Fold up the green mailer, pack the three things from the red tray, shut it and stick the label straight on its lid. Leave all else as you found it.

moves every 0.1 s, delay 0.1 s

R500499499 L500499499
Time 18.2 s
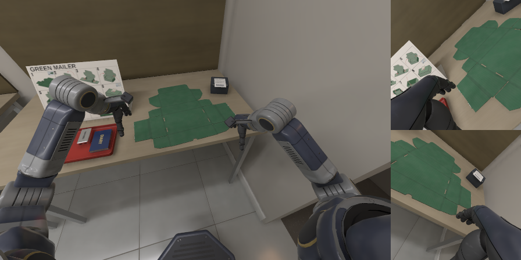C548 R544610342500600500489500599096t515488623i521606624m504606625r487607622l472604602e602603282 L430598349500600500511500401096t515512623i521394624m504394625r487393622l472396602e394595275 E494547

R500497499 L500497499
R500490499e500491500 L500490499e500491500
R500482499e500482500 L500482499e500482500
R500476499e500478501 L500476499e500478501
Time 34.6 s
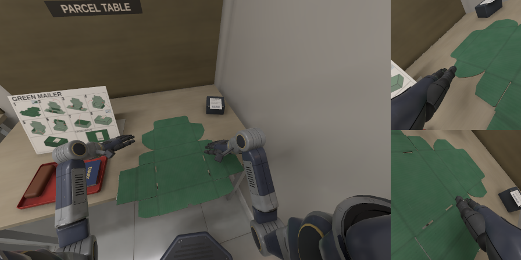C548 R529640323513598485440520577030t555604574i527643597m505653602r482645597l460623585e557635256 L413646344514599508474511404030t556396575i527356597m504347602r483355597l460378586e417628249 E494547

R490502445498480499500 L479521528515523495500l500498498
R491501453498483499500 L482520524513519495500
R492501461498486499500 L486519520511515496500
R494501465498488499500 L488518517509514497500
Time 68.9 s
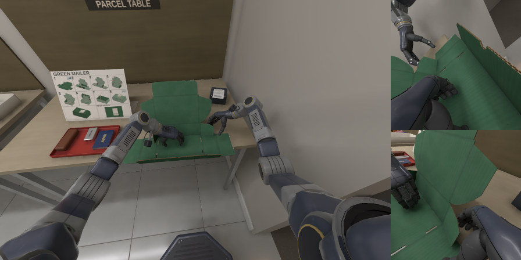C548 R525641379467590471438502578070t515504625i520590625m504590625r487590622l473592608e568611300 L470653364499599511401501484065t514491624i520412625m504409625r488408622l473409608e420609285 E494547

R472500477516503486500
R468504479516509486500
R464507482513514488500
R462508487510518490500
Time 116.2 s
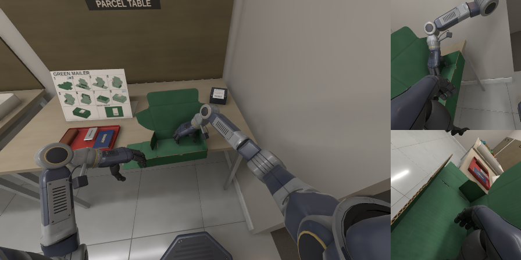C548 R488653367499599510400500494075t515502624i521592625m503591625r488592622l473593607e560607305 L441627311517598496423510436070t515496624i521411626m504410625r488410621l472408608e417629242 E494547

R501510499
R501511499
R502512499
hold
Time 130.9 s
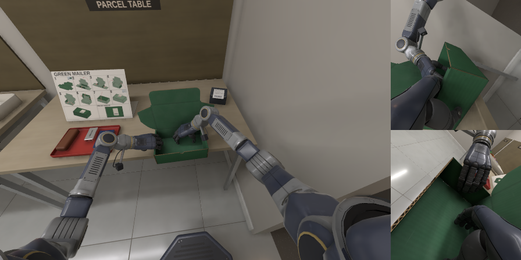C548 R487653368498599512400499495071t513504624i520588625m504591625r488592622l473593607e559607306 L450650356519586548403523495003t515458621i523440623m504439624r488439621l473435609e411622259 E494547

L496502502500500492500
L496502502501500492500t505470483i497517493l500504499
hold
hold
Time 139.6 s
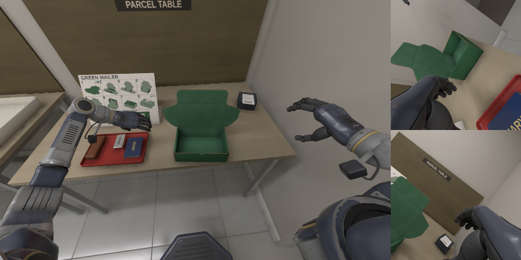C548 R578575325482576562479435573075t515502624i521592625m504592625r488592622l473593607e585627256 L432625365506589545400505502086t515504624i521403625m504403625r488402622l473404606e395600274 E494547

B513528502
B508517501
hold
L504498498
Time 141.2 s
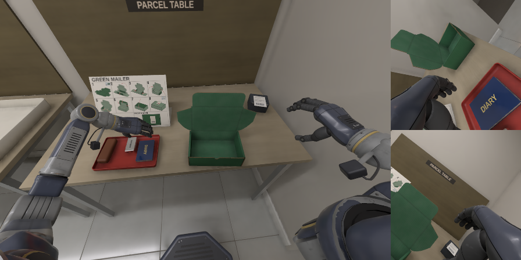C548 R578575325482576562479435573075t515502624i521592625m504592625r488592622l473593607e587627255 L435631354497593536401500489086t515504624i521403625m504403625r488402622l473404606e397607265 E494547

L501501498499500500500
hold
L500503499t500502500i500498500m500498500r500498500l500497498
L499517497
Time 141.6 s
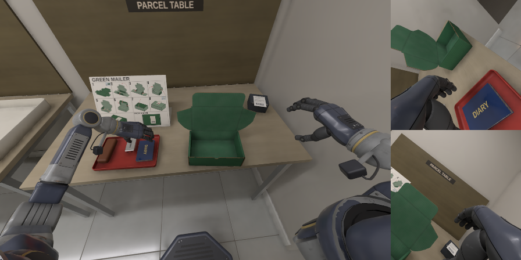C548 R578575325482576562479435573075t515502624i521592625m504592625r488592622l473593607e587627255 L435632353496594534401500489086t515504624i521402625m504403625r488402622l473404606e397607265 E494547

L499532495
L500532495e505511490
L500525497
L500518499
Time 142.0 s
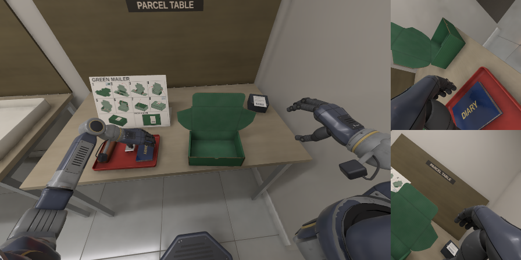C548 R578575325482576562479435573075t515502624i521592625m504592625r488592622l473593607e587627256 L435644352496594534401500489090t515506624i521400625m504401625r488400622l473404606e399612261 E494547

L500516499
L500515499
L500513499
L499512499t503494501i500504500m500504500r500503500l499505502
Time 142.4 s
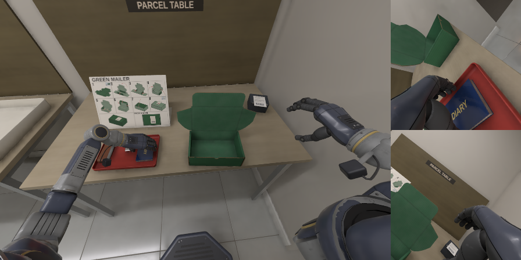C548 R578575325482576562479435573075t515502624i521592625m504592625r488592622l473593607e586627256 L435650352496594535401500488093t511508623i521401625m504401625r488400622l473404606e401614260 E494547

Lt505485501i500512500m500512500r500511500
L498508501l499504502
Lt501496501i500502501m499500500r500505499l499498500
Lt500490502i500504501m500501500
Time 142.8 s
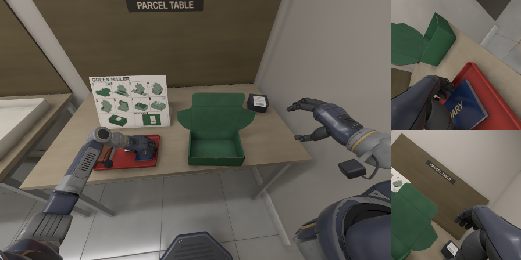C548 R578575325482576562479435573075t515502624i521592625m504592625r488592622l473593607e587627255 L435653352496594534401500489079t515501624i520407625m504407626r488410622l473410609e402615260 E494547

Lt500483501i500507501m500503500
Li501508501m500505500
Li501509501m500506500r500501500l500499500
Li501510501
hold
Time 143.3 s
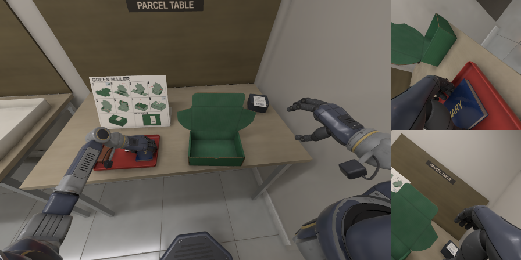C548 R578575325482576562479435573075t515502624i521592625m504592625r488592622l473593607e587627256 L435653352497594534401501488077t514498625i520406626m504406626r488411621l472409609e402615260 E494547

hold
L500488499
L500475499
L500467500
L503468498
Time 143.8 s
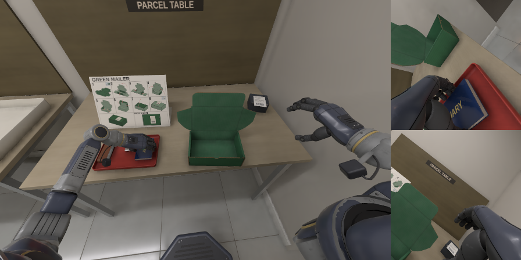C548 R578575325482576562479435573075t515502624i521592625m504592625r488592622l473593607e587627255 L435646351496594534401500489077t515498625i521406626m504406626r488411621l472409609e400612261 E494547

L515472496502501500500e495492505
L529476493503502500500
L543481490504503500500
L553484488505504500500
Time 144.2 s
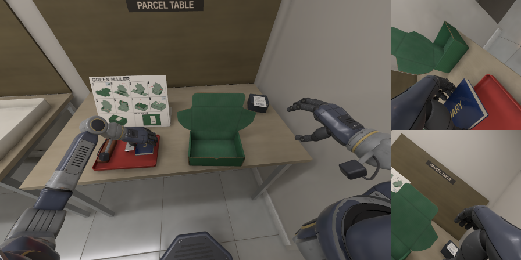C548 R578575325482576562479435573075t515502624i521592625m504592625r488592622l473593607e587627255 L444635350497593537400500491077t515499625i521406626m504406626r488411621l472409609e400611263 E494547

L557484486505504500500
L557484485504504500500e509499515
L557484486502504500500
L556484487501503500500
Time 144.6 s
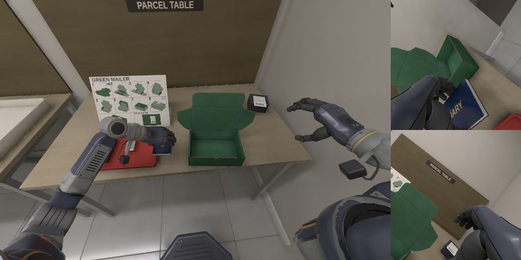C548 R578575325482576562479435573075t515502624i521592625m504592625r488592622l473593607e587627256 L469628344499590543400500497077t515499625i521406626m504406626r488411621l472409609e404611269 E494547

L558487491500502500500
L559491497499502500500
L559495503498502500500
L558499508498501499500e534484535
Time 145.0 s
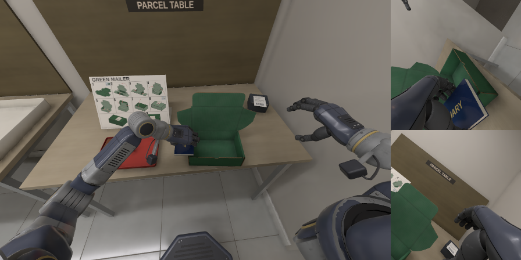C548 R578575325482576562479435573075t515502624i521592625m504592625r488592622l473593607e587627256 L495623342499591542400499500077t515499625i521406626m504406626r488411621l472409609e416607285 E494547

L558502512497500499500e537483532
L557504515497500499500e543483529
L558506519497500499500e549483525
L555508519497500499500e550482520
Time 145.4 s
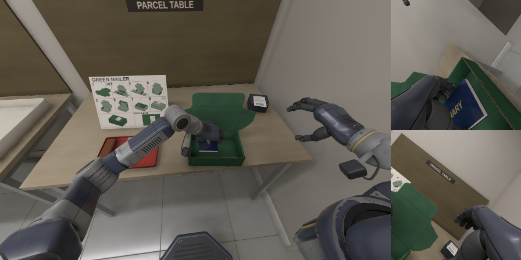C548 R578575325482576562479435573075t515502624i521592625m504592625r488592622l473593607e587627255 L521625348500593537400500501077t515499625i521406626m504406626r488411621l472409609e435599298 E494547

L533505511498500500500
L509501504
hold
hold
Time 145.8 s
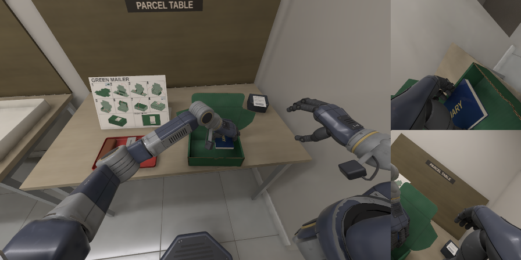C548 R578576325482576562479435573075t515502624i521592625m504592625r488592622l473593607e586627255 L533627352499594534400499500077t515499625i521406626m504406626r488411621l472409609e442596300 E494547

hold
hold
L499499499t499485501i499509501m501506500
L498499500
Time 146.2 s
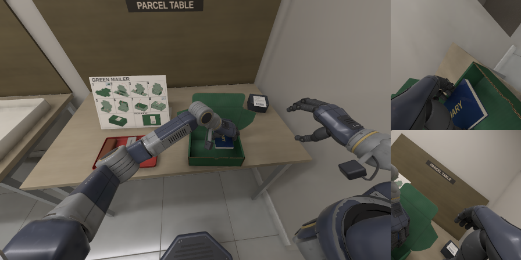C548 R578576325482576562479435573075t515502624i521592625m504592625r488592622l473593607e586627255 L533627352500594534400499500077t515499625i521406626m504406626r488411621l472409609e443596300 E494547

hold
hold
hold
hold
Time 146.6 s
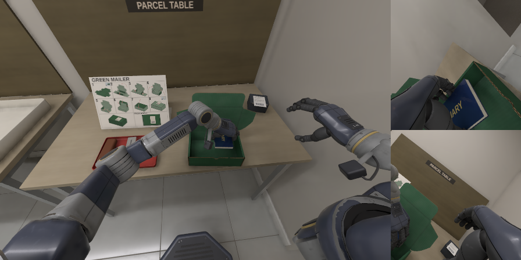C548 R578576325482576562479435573075t515502624i521592625m504592625r488592622l473593607e586627255 L533627353500594534400499500077t514498625i521406626m505406626r488411621l472409609e443596300 E494547

L499513494
L499527490
L499534491t501485500
L499536495
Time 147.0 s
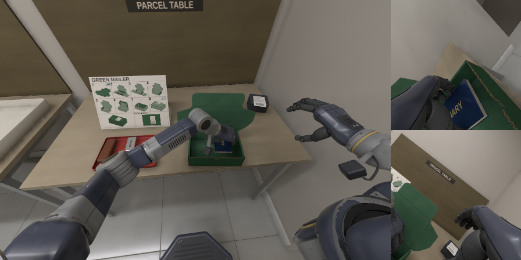C548 R578576325482576562479435573075t515502624i521592625m504592625r488592622l473593607e586627255 L533637350500594534400500501077t514498625i521406626m505406626r488411621l472409609e442601297 E494547

L498534497
L499529498
L499520499
L499512499
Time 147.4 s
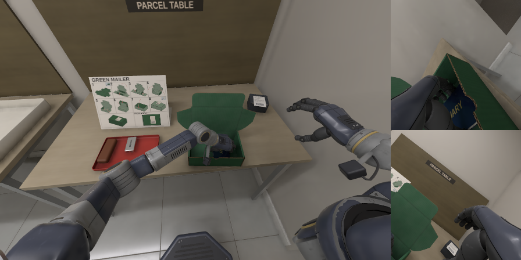C548 R578576325482576562479435573075t515502624i521592625m504592625r488592622l473593607e586627255 L533650350500594534400499501077t514498625i521406626m505406626r488411621l472409609e442607293 E494547

L500508499
L500506499t501489501i500507501m500505500
L499503499t500496500i500502500m500502500
Lt500501500i500499500m500499500r500499500l500499500
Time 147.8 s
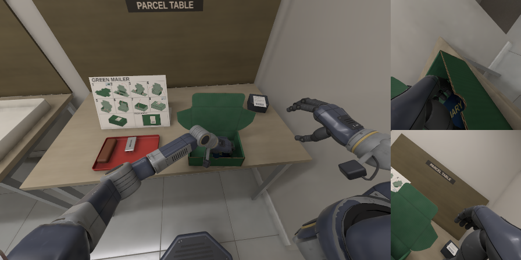C548 R578576325482576562479435573075t515502624i521592625m504592625r488592622l473593607e586627255 L533653350500594534400500501078t514499625i520406626m505406626r488411621l472409609e443608293 E494547

Lt500502500i500498500m500498500r500497500l500498499
Lt500503500i500497500m500496500r500496500l500497499
Lt500504500i500496500m500496500r500495500l500495498
Lt500506500i501496500m500495500r500489500l500492497
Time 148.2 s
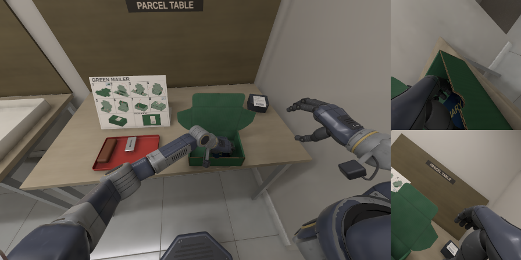C548 R578576325482576562479435573075t515502624i521592625m504592625r488592622l473593607e586627255 L533653350500594534400500501086t514503625i520403626m505402626r488407621l473406608e443608293 E494547

Lt501505500i501494500m500496500r500491500l499492496
Li501493498r500494500l499494497
Lt501501500i501495498m499499500
Lt500501500
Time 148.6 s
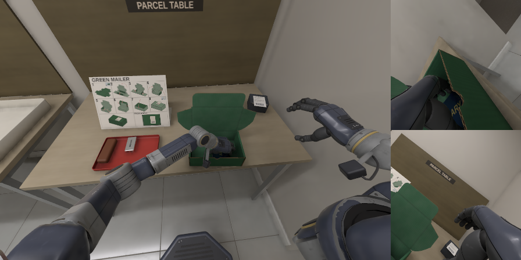C548 R578576325482576562479435573075t515502624i521592625m504592625r488592622l473593607e586627255 L533653350500594534400500500095t515508624i521398625m504398626r487397621l472400605e443608293 E494547

Li501495499
hold
hold
Li500502501
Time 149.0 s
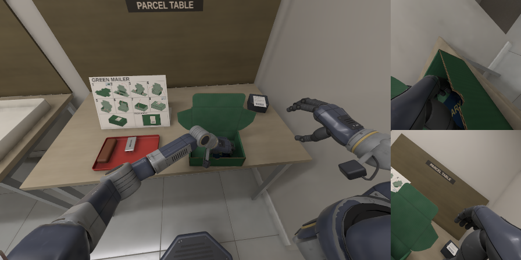C548 R578576325482576562479435573075t515502624i521592625m504592625r488592622l473593607e586627255 L533653350500594534400499501096t515508624i522394624m504398626r487397621l472400605e443608293 E494547

Li499504502
L499498498
hold
hold
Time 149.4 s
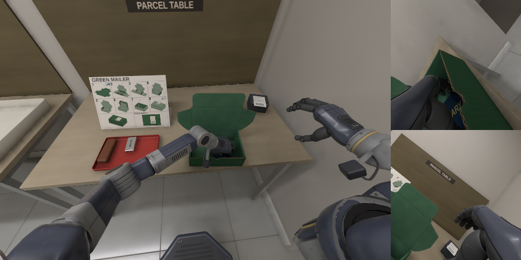C548 R578576325482576562479435573075t515502624i521592625m504592625r488592622l473593607e586627255 L533653350500594534400499501096t515508624i521397625m504398626r487397621l472400604e443608293 E494547

hold
L499481499e497492507
L499462499e496485511
L499456500e497483512
L499457499t500495500i500505500m500503499r500505500l500504502
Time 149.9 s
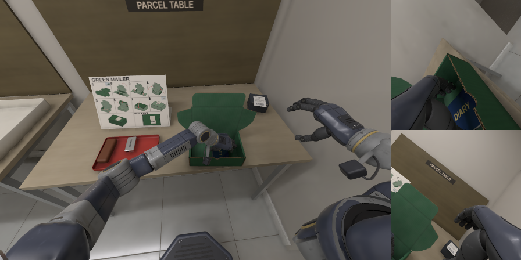C548 R578575325482576562479435573075t515502624i521592625m504592625r488592622l473593607e586627255 L533643350500594534400500501096t515508624i521398625m504398626r487397621l472400604e441603296 E494547

L495459499500501499500t500488500i500512500m500511499r500512500l500510504
L488464499501502499500t500488500i500511500m500512500r500512500l500509504
L468477499503503500500t500499500i500499500m500501500r500505500l500502501
L448489501505504500500t500493500i500504500m500503500r500504500l500502501e461507488
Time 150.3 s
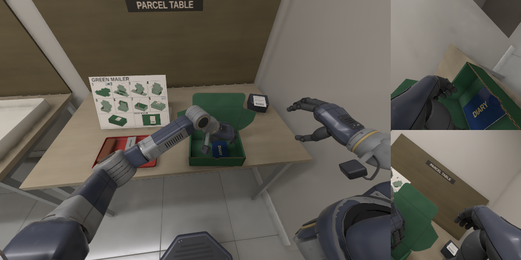C548 R578575325482576562479435573075t515502624i521592625m504592625r488592622l473593607e586627255 L529626350501593536400500503073t515497624i521409626m504409625r488409621l472408608e435599298 E494547

L439496501505504500500t500497500i500501500m500501500e456510481
L438498501504504500500t500490500i500505500m500504500e460511478
L439500502t500486499i500506500m500505500e465510476
L439500504500501500500t500499500i501500500m500501500e469507477
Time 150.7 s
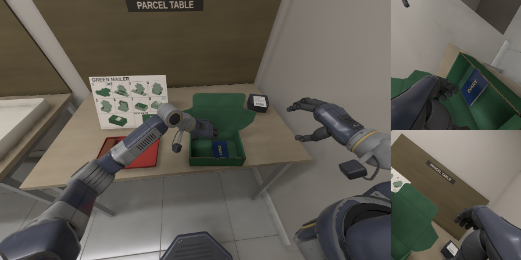C548 R578575325482576562479435573075t515502624i521592625m504592625r488592622l473593607e587626255 L503624351504591542400500508065t515490625i521411626m504410625r488412621l472410609e418604288 E494547

L439500505499500500500t500506500i501500500m500501500e472505478
L439502505498499500500t500509500i500499500e476503480
L439503506497497500500e479500482
L440503506496496500500e482497486
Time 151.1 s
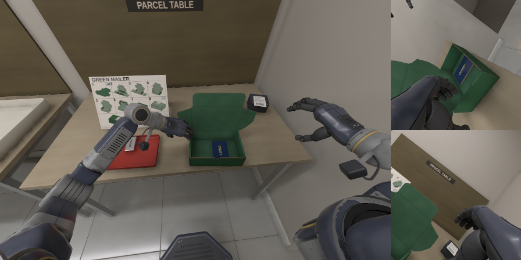C548 R578575325482576562479435573075t515502624i521592625m504592625r488592622l473593607e586627255 L476625353504591541400501508066t515493624i521412626m504412625r488412621l472410609e407606279 E494547

L440504507495496500500e484495490
L440505508494495500500e485492493
L441506508493494501500
L441506509493494501500
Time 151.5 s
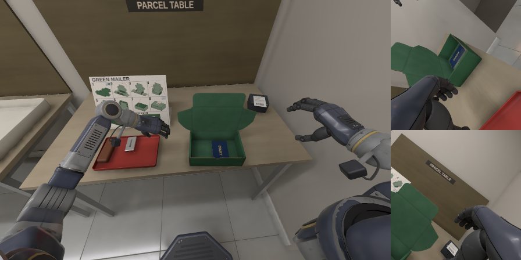C548 R578575325482576562479435573075t515502624i521592625m504592625r488592622l473593607e587627255 L449627357502594533400502500067t515494624i521412626m504412625r488412621l472410609e400603275 E494547

L441506509493494500500
L442506509493494501500
L445506509492494501500
L451506508493494501500e495477513
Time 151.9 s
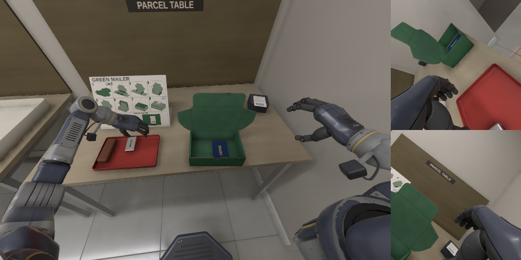C548 R578575325482576562479435573075t515502624i521592625m504592625r488592622l473593607e587627255 L423630360499597522400501491067t515494624i521412626m504412625r488412621l472410609e397596277 E494547

L472503504496496501500
L491500500
hold
hold
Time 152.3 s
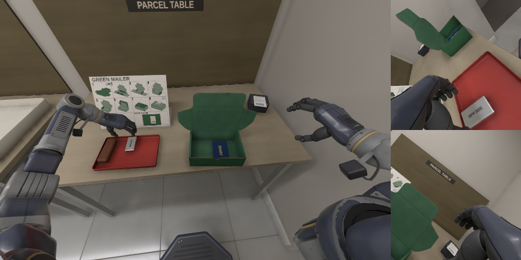C548 R578575325482576562479435573075t515502624i521592625m504592625r488592622l473593607e587627255 L413631362498599517401500487067t515494624i521412626m504412625r488412621l472410609e396592279 E494547

hold
hold
L501500500
L501501500
hold
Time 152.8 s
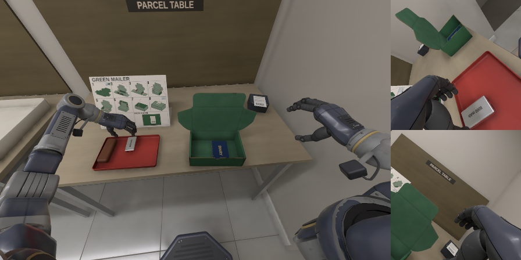C548 R578575325482576562479435573075t515502624i521592625m504592625r488592622l473593607e587627255 L413632362497598517401500487067t515494624i521412626m504412625r488412621l472410609e396592279 E494547

hold
hold
E508500
E530499
E555497
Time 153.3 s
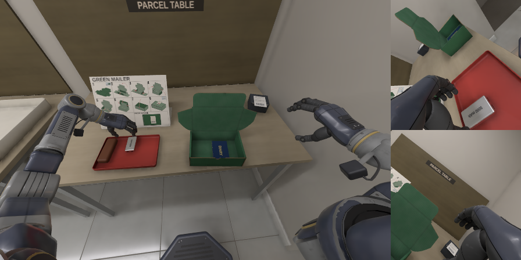C548 R580575324483576563480435574075t515502624i521592625m504592625r488592622l473593607e587627254 L416632364498598517401500488067t515494624i521412626m504412625r488412621l472410609e397592281 E495547

E567496
E556497
hold
hold
